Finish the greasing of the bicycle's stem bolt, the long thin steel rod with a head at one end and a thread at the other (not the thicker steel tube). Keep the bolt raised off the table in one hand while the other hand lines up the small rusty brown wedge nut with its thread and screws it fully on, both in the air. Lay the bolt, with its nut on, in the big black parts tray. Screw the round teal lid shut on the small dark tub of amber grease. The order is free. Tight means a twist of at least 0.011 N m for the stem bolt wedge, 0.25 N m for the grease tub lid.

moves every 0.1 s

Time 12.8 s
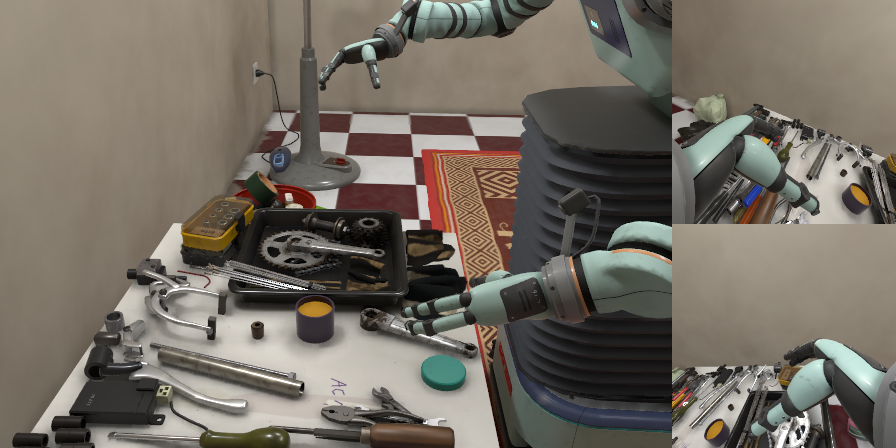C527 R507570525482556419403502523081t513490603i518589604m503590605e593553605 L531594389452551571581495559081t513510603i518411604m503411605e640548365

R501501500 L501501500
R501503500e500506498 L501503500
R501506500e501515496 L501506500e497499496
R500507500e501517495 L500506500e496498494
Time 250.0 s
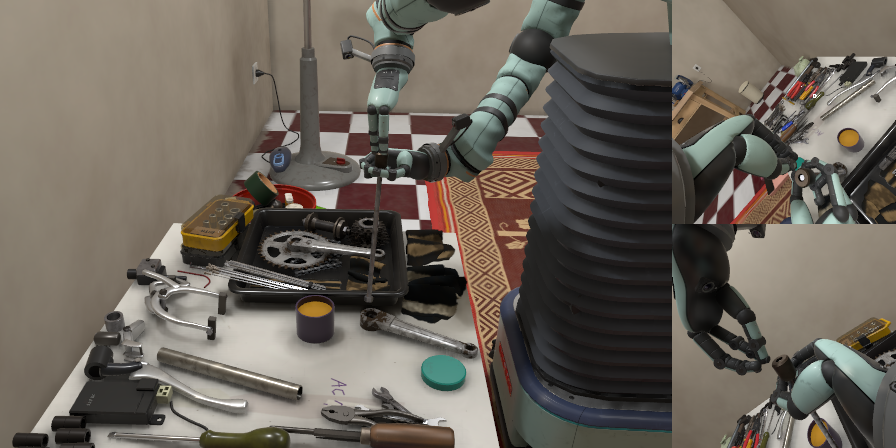C527 R516590466456500410410500544000t514534589i517541591m505538552e596561546 L517579468500600500516500599000t511466604i518460605m504457605e535513424

L501495500t501512501i501485503m500489501
L500494500t501519500i501478501m500486500
L500494500500498500500m500484500
L501497501500485500500i500486499
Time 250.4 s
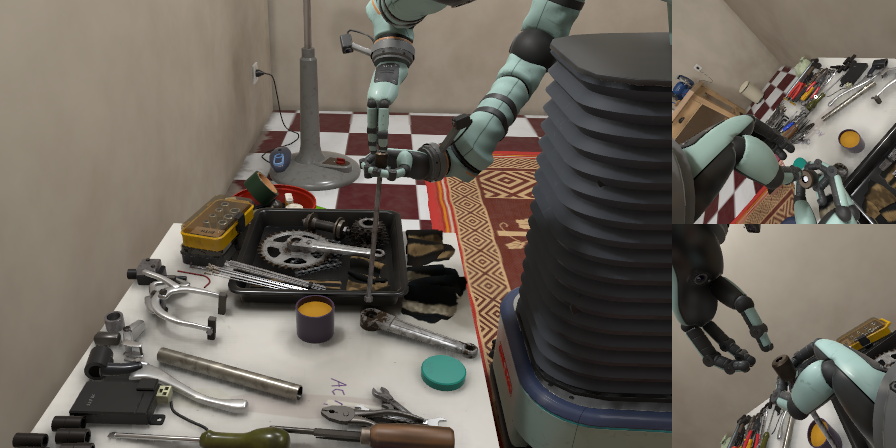C527 R516590467456500410410500544000t514534589i517541591m505538552e596561546 L517576468500600500514500599025t512481605i519443607m504444605e534511424

L501500501500470500500i500494499
L501500502500459500500i499498499
L501500502500453500500t501500500
L502500501500451500500i499501499
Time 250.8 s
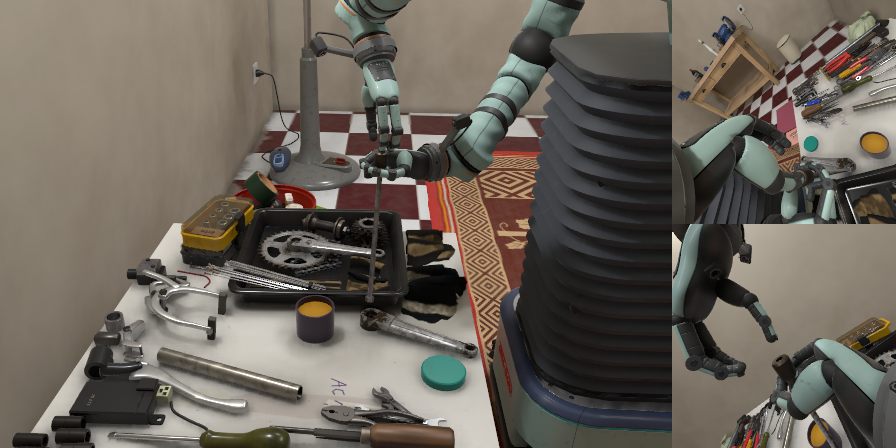C527 R516590467456500410410500544000t514534589i517541591m505538552e596561546 L517576469500600500458500591035t512485604i518437606m504437606e533507429

L501500501500450500500
L501500502500450500500
L501501502500450500500
L501501501501450500500
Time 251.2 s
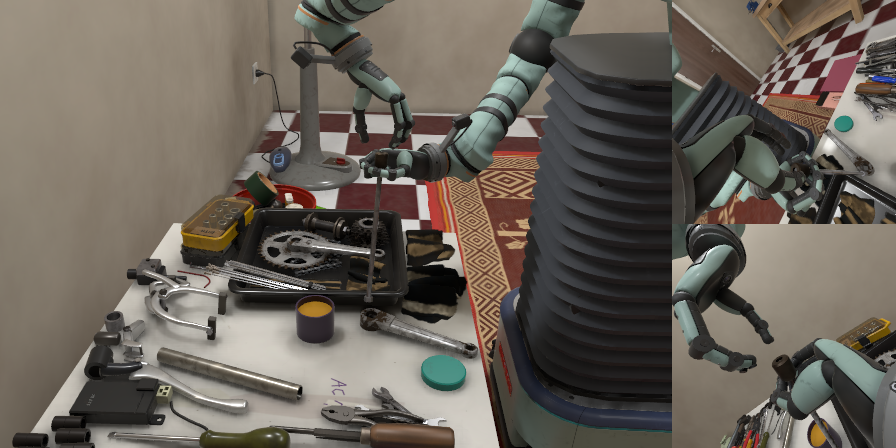C527 R516590467456500410410500544000t514534589i517541591m505538552e596561546 L518576470500600499406500535034t513484604i518438605m504437606e532506425

L502501501501449500500
L502501501501450500500
L502501500500450500500
L502501500500450500500e507500456
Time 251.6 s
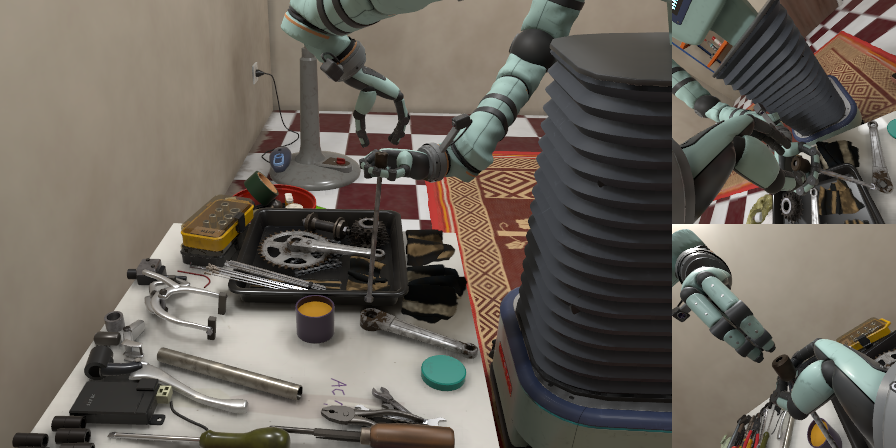C527 R516590466456500410410500544000t514534589i517541591m505538552e596561546 L518576471500600499409500459034t513484604i518438605m504437606e534508409

L501501501501450501500
L501501501501450501500
L502501501501450501500e509490464
L502501501501453501500
